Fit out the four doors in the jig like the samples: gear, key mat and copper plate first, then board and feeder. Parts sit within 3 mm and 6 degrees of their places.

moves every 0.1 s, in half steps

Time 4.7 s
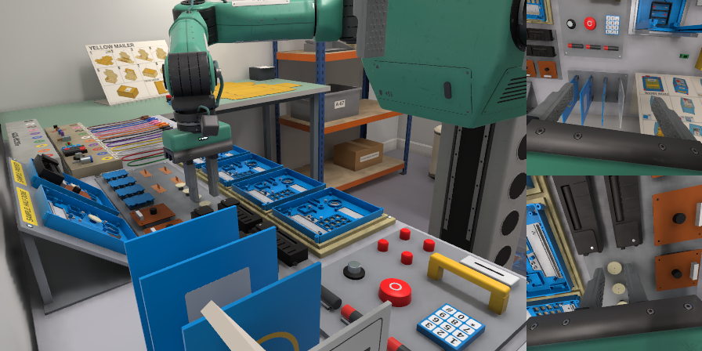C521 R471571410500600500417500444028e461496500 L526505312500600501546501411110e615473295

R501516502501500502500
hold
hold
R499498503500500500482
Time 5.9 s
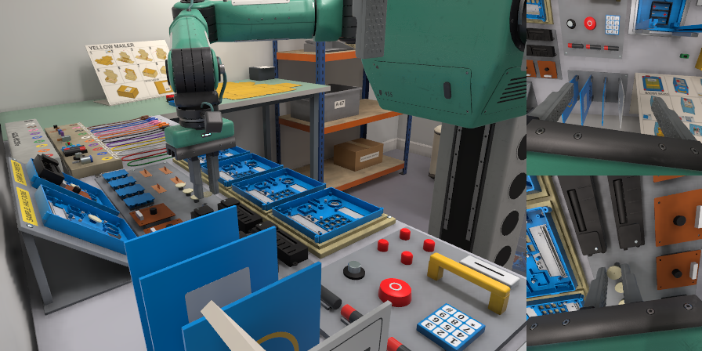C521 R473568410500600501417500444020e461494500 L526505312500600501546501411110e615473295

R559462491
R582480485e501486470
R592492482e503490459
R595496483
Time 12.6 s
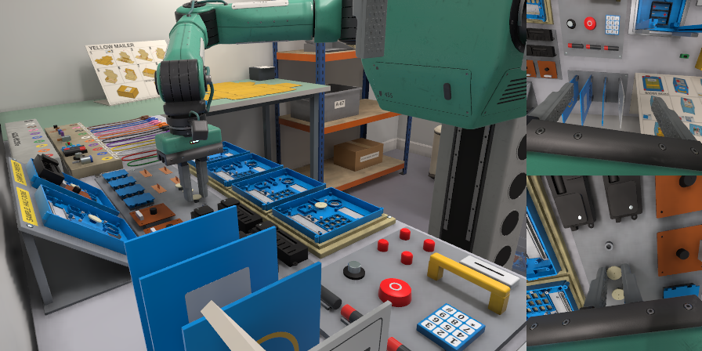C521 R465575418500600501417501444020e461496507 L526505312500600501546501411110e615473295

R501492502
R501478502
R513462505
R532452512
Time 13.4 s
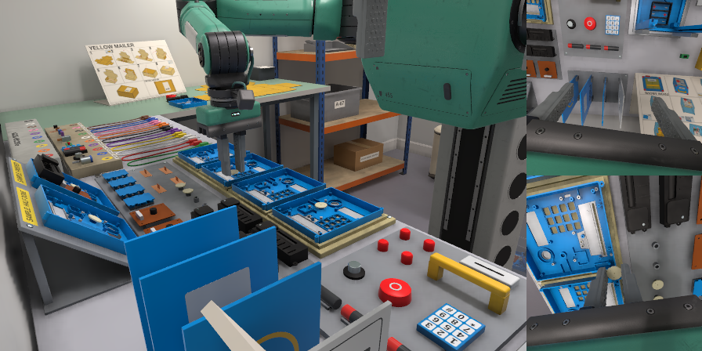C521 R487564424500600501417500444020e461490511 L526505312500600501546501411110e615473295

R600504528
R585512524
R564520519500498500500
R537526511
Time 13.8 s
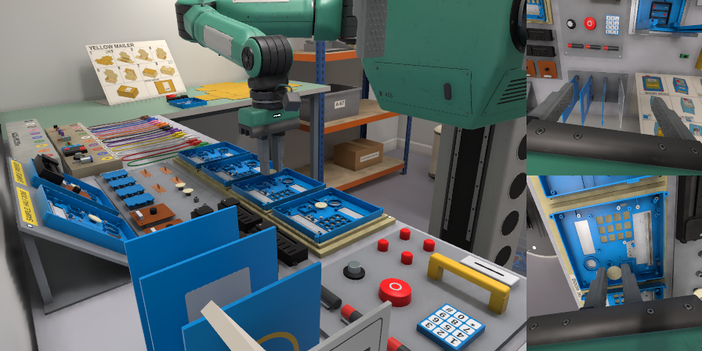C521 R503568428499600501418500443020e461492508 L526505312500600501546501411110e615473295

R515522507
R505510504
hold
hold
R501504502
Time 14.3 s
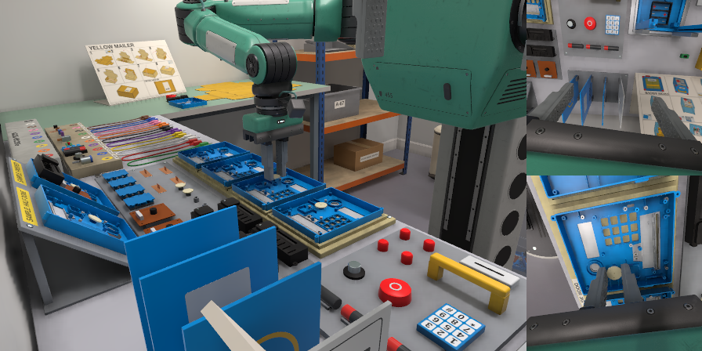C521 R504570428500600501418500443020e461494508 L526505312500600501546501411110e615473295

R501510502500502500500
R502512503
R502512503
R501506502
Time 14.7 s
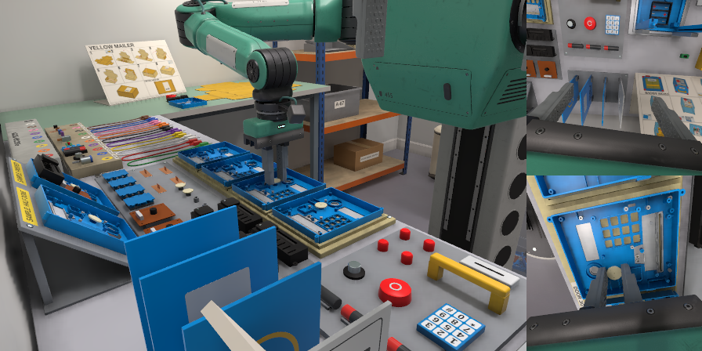C521 R504572429500600501417501444020e461496507 L526505312500600501546501411110e615473295

hold
hold
R499498503500500500510
R499498503500500500507
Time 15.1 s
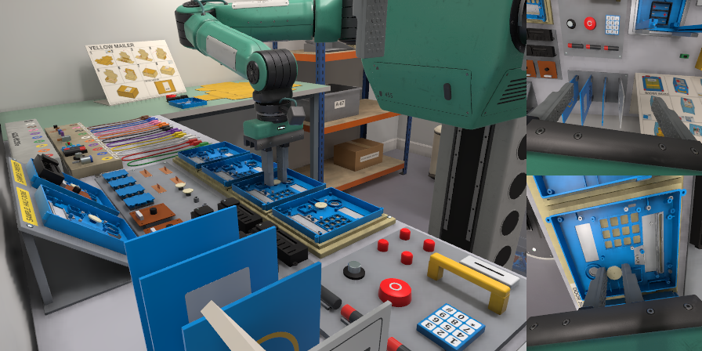C521 R504573428500600501417501444021e461496507 L526505312500600501546501411110e615473295

R501496502
R501488502
R498476501e501482504 Le497500499
R481468501e501476512
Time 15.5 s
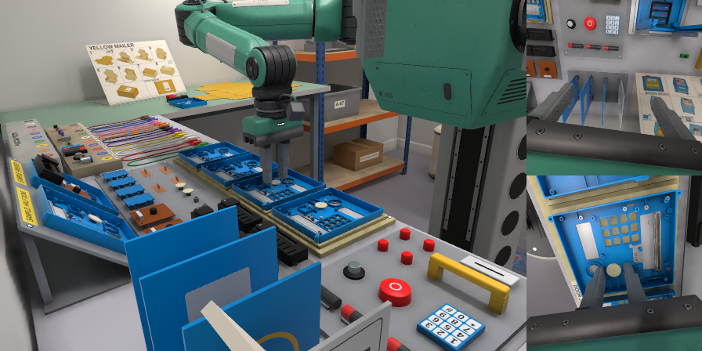C521 R504570428500600501417500444027e461494508 L526505312500600501546501411110e615473295

R461468500e502482520
R437478500e502486530
R418490498 L499496503
R410496496
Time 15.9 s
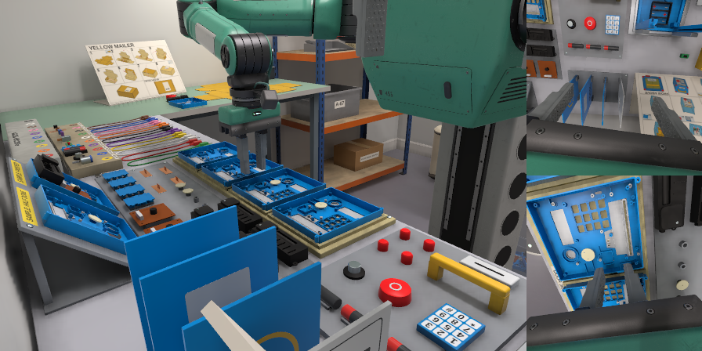C521 R491565428500600501417501444027e461490513 L526504312500600501546501411110e615473295

R410498496
R410498496
R411500498
R424504499
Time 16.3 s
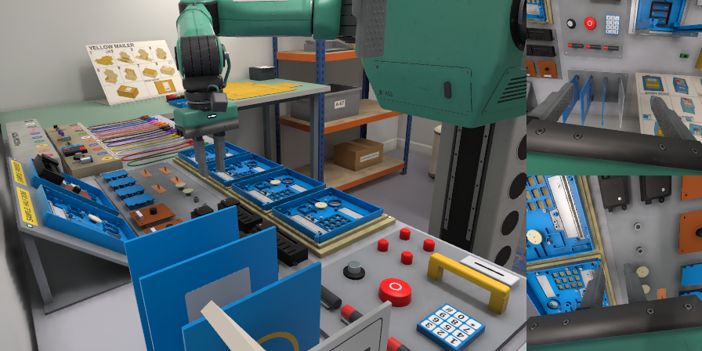C521 R471566426500600501417501444027e462491516 L526505312500600501546501411110e615473295

R438508499e499504496
R458514500e499502496
R476516500
hold
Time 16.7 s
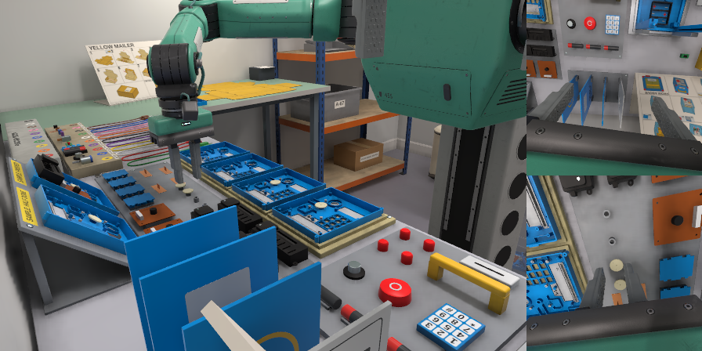C521 R460569426500600501417501444027e462492516 L526505312500600501546501411110e615474295

hold
R501500502
R501500502
hold
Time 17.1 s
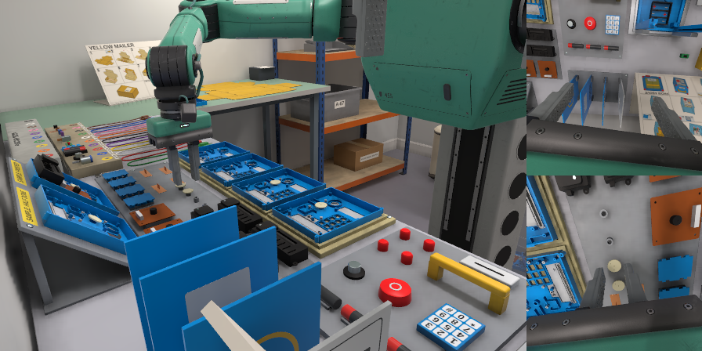C521 R460569426500600501417501444027e462492516 L526504312500600501546501411110e615474295

hold
R501512502
R501526502
R501526502
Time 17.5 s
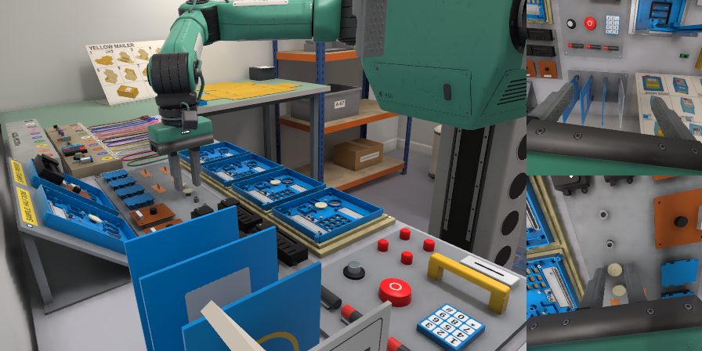C521 R460573426500600501417501444027e462494515 L526504312500600501546501411110e615474295

R501516502
R501508502
hold
hold
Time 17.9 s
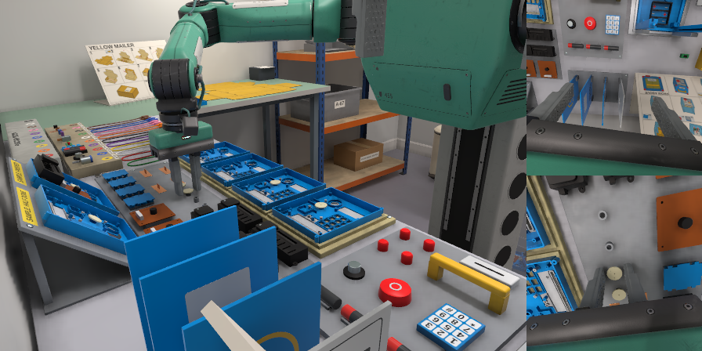C521 R460575426500600501417501444027e462495515 L526504312500600501546501411110e615474295

R501498502500500500483
hold
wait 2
R501496502
R501484502
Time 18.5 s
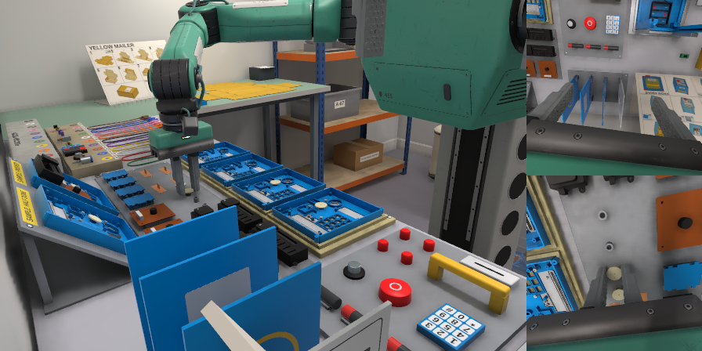C521 R460575426500600501417501444020e462495515 L526504312500600501546501411110e615474295

R503470505
R515456519
R529452536
R548466559
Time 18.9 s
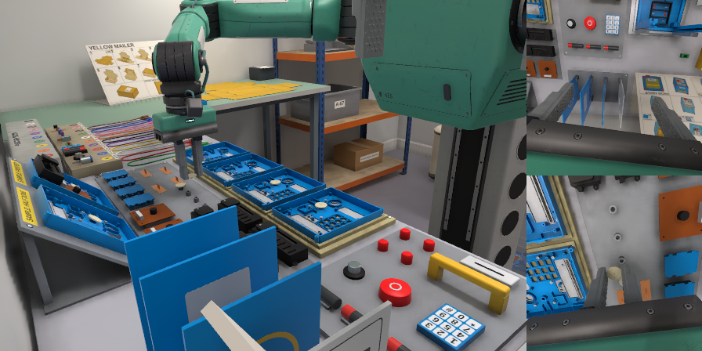C521 R463566429500600501417500444020e462491520 L526505312500600501546501411110e615474295

R565484579
R570494590e521494580
R567500587e524496581
R561510574e522502567
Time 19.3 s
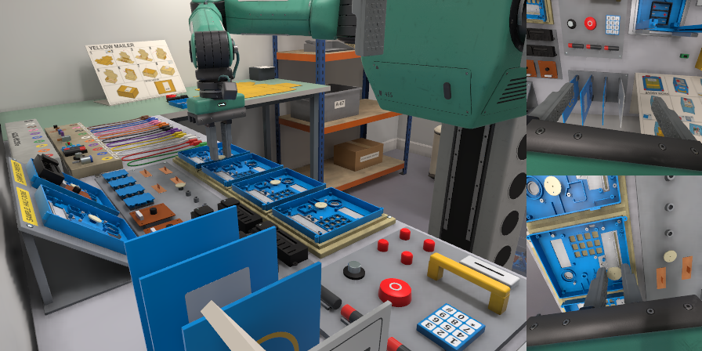C521 R478564447500600501417500444020e467490537 L526504312500600501546501411110e615473295

R550518562
R532522539
R516526520
R507516507
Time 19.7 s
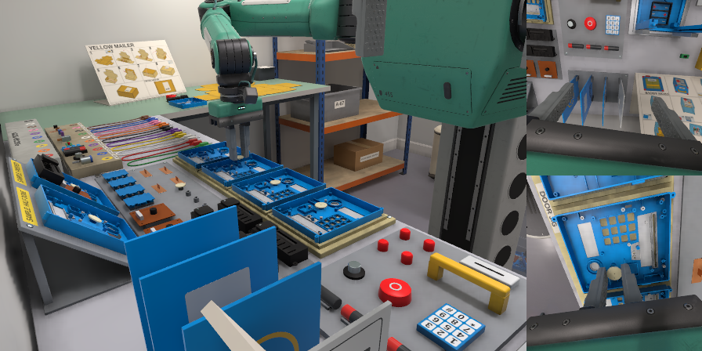C521 R485569456500600501417501444020e470492545 L526504312500600501546501411110e615473295

hold
hold
hold
R501506502
R501512502
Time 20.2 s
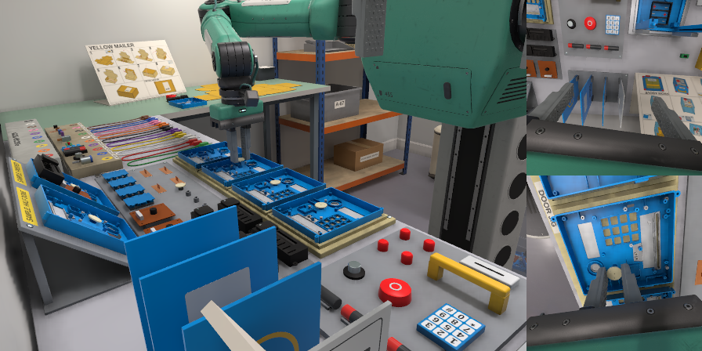C521 R485570456500600501417501444020e470493545 L526504312500600501546501411110e615473295

R501512502
R501510502
R501506502
hold
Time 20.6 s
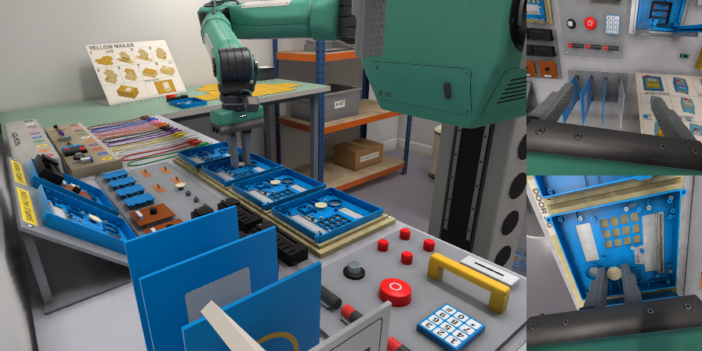C521 R485573456500600501417501444020e470494545 L526504312500600501546501411110e615473295

hold
R501498502498500501510
R501498502498500501507
hold
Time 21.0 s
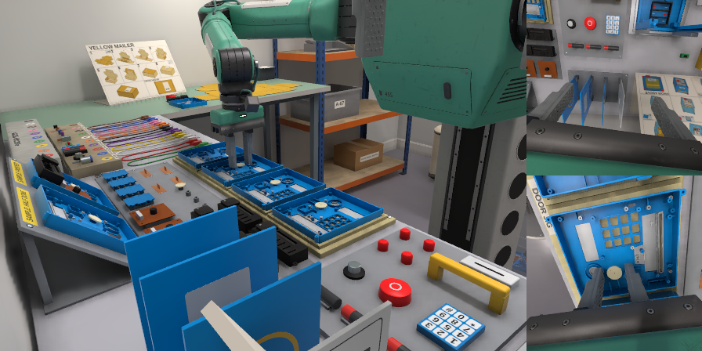C521 R485573456500600501417500444029e470494545 L526504312500600501546501411110e615473295

hold
hold
R500486500
R499474498
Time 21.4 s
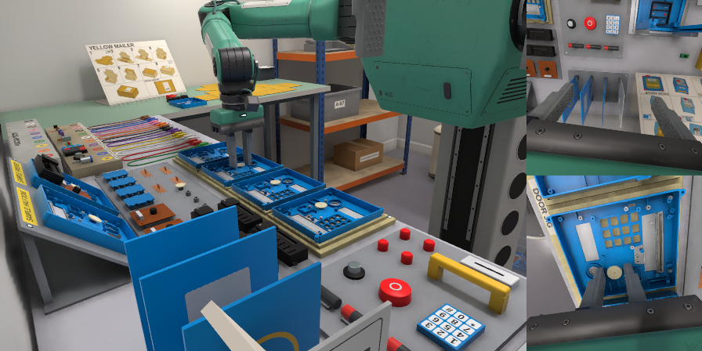C521 R485572456500600501417500444027e470494545 L526504312500600501546501411110e615473295

R484468487
R463468472
R443478457
R428490445e480490446
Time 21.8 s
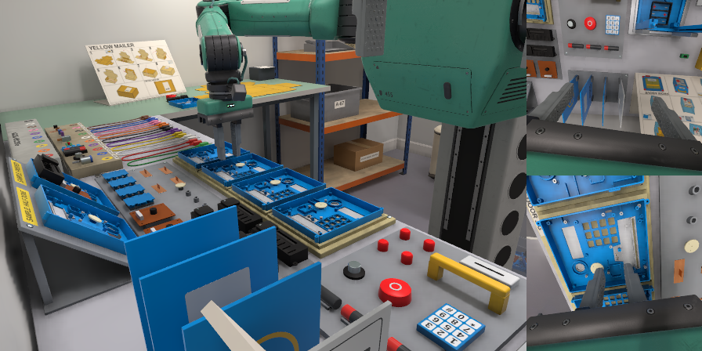C521 R478566450500600501417500444027e468491541 L526504312500600501546501411110e615473295

R420496441e478492437
R423498441500498500500e480500443
R433502449e484504448
R446510460e488508450
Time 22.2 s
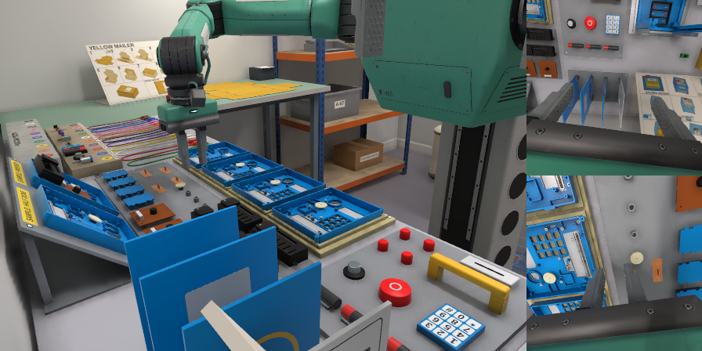C521 R462566439501600501418501443027e464491528 L526504312500600501546501411110e615473295

R462514473
R479516488
R492508496
hold
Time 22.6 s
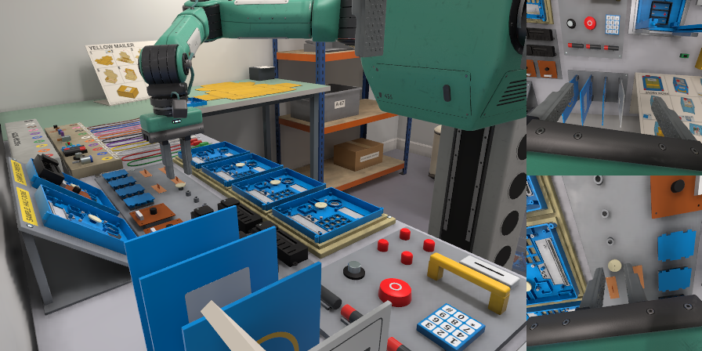C521 R455569433500600501418501443027e463492523 L526504312500600501546501411110e615474295

hold
hold
R501516502500502500500
R499528503
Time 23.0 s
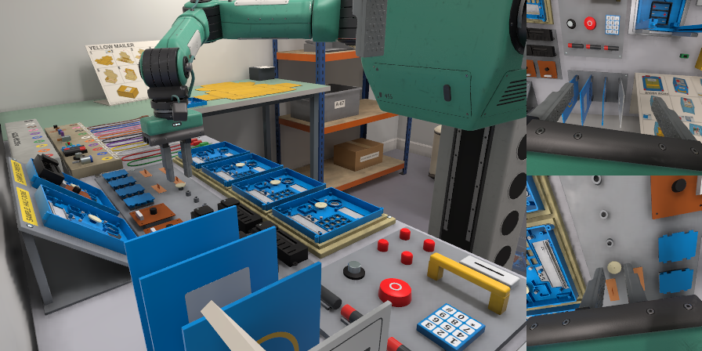C521 R455570433500600501417501444027e463493523 L526504312500600501546501411110e615474295

R501526504
R501516502
R503508501
hold
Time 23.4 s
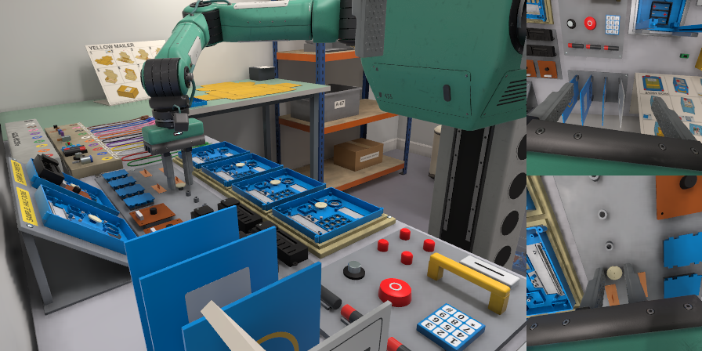C521 R455575434500600501417501444027e463495523 L526504312500600501546501411110e615474295

R501498502
R501498502500500500483
hold
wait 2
R501496502
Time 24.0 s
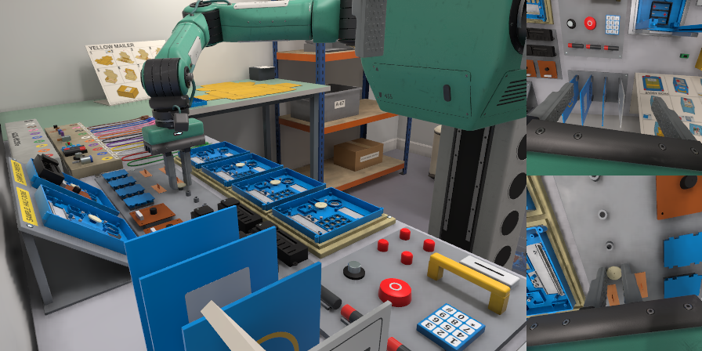C521 R455575434500600501417501444020e463495523 L526504312500600501546501411110e615474295

R501484502
R502470506
R506456523
R512452545
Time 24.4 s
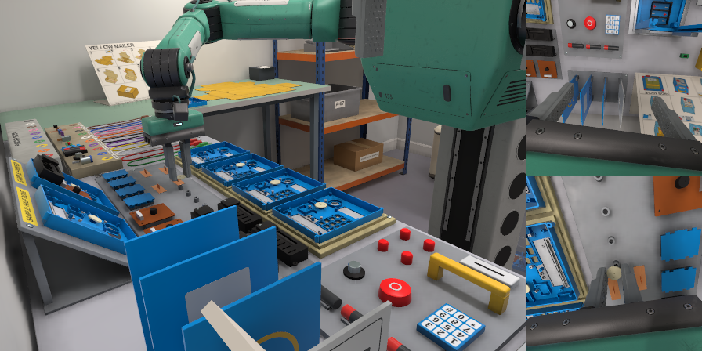C521 R455569435500600501417501444020e463493526 L526505312500600501546501411110e615474295

R518466575
R522484599e531490595
R523494611e540492601
R524498612
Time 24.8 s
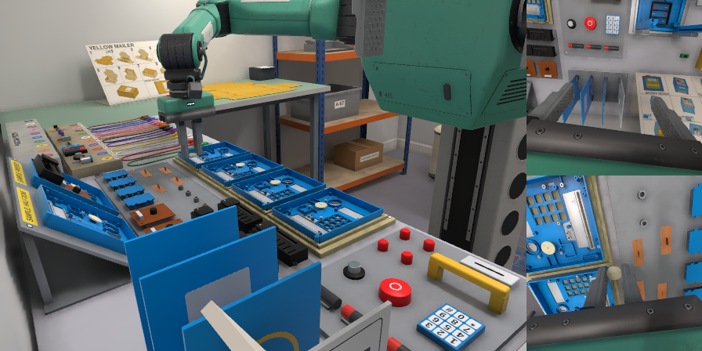C521 R459564452500600500417500444020e470490545 L526504312500600501546501411110e615474295

R524500609
R526502608
R523508593
R518516575
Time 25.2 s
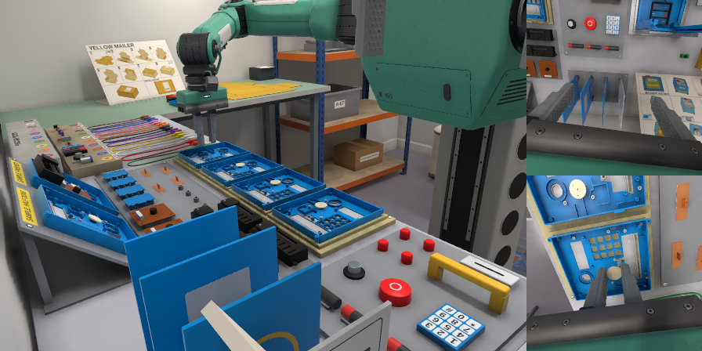C521 R465565477500600500417500444020e484493567 L526504312500600501546501411110e615474295

R512524550
R504524524
R501514509
hold
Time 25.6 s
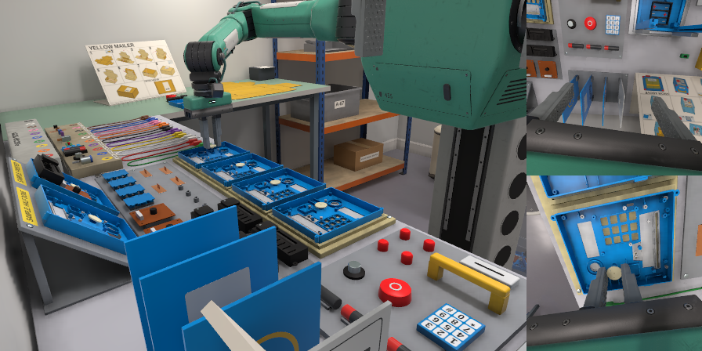C521 R466570484501600501417501444020e488495572 L526504312500600501546501411110e615474295

R503500501
hold
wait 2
R502504499
R502508499
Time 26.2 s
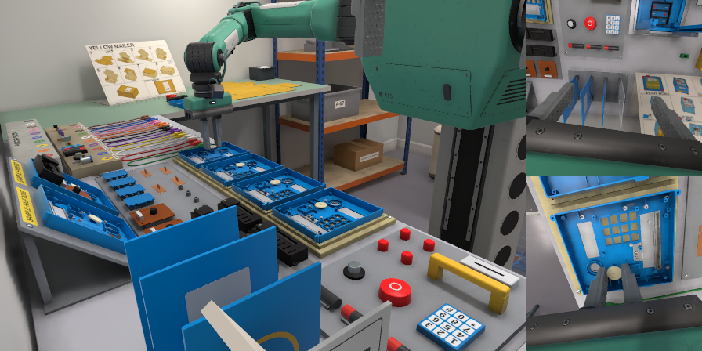C521 R466570484501600501417501444020e488495572 L526504312500600501546501411110e615474295

R501510502
R501510502
R503506501
hold
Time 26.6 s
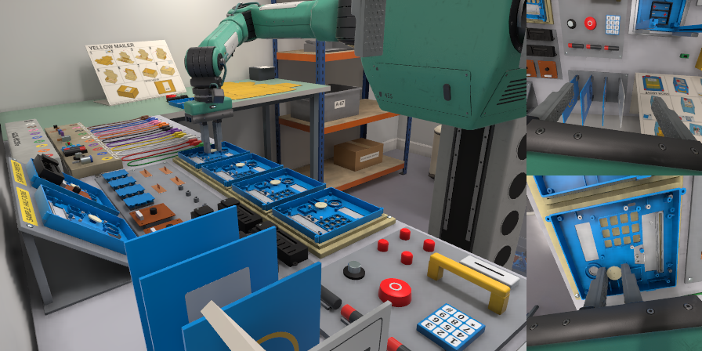C521 R466573484501600501417501444020e488495572 L526504312500600501546501411110e615474295

hold
hold
R500498500500500500510
R500500500500500500507
hold
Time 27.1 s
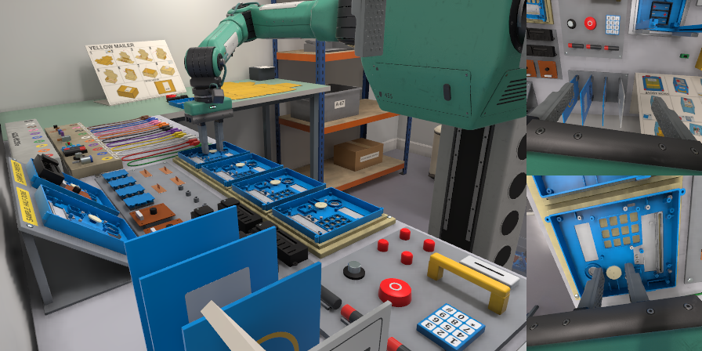C521 R466573484501600501417501444028e488496572 L526504312500600501546501411110e615474295

hold
R503492501
R503478501
R491468494e495488496
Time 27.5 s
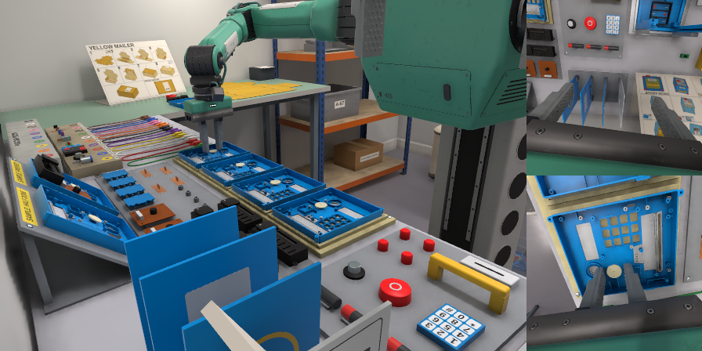C521 R466571484501600501417501444027e488495572 L526504312500600501546501411110e615474295

R470466482e481482479
R447472469500500500531e467484462
R427486458e456490447
R414494450e450494435
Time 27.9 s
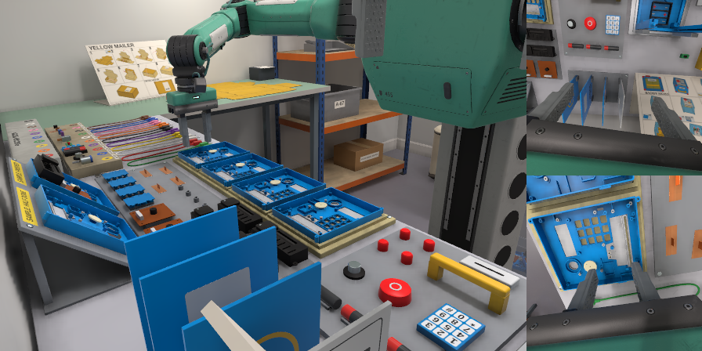C521 R455566478501600501417501444057e482492565 L526505312500600501546501411110e615473295

R412496449e451492429
R414498450
R414498450
R414498450
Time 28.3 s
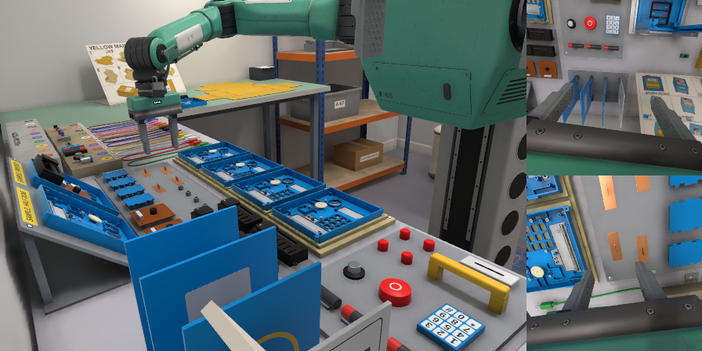C521 R438566468501600501417501444058e472491549 L526504312500600501546501411110e615473295

R414498450
R418502452
R431506460
R448510470
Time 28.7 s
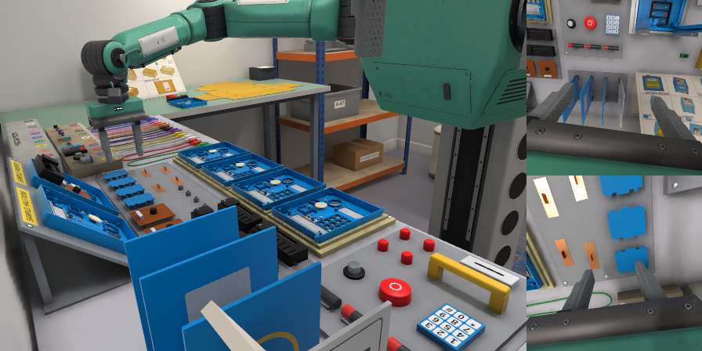C521 R418566456501600501417502444058e466493533 L526505312500600501546501411110e615473295

R470516484
R485514493
hold
hold
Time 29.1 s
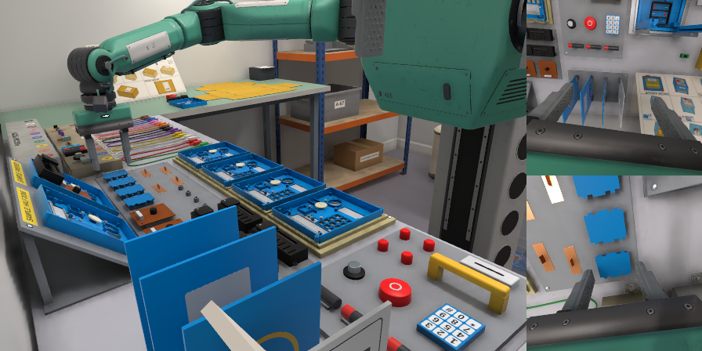C521 R413569453500600501417501444058e464494529 L526504312500600501546501411110e615473295

hold
R501514502e498504494
R503528501e497508492
R503526501
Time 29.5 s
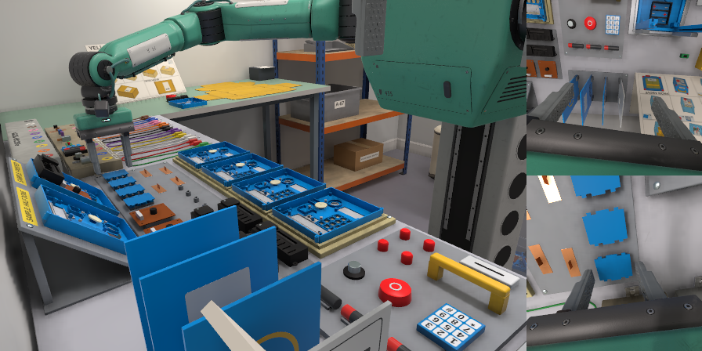C521 R413572453500600501417501444058e464495528 L526504312500600501546501411110e615473295

R501516502
R501506502
hold
R503498501500500500482
